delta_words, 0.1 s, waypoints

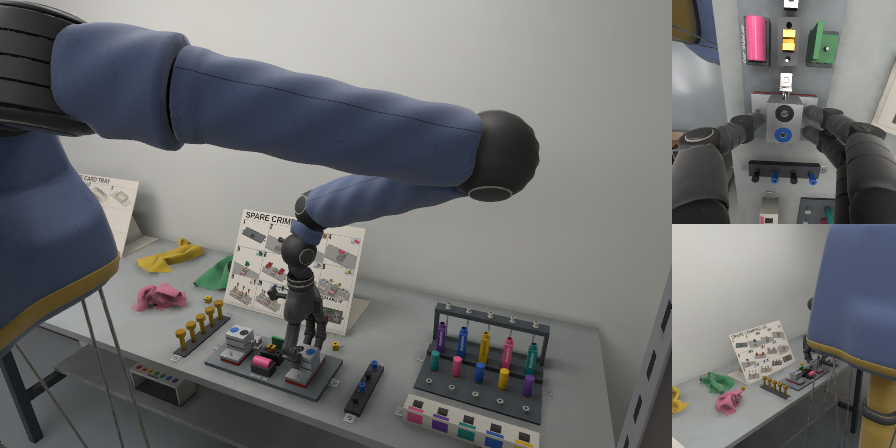R -90 669 842, 0 100 0, 42 0 91, 51, tips 0 -38 176, 15 36 178, -15 37 178. Base. Camera 1543, -1 38 92, 100 3 0

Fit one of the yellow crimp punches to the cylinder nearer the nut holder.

R up 27 near 1 tipright 1 open 1t500500500i500500500m500500500 B499500500
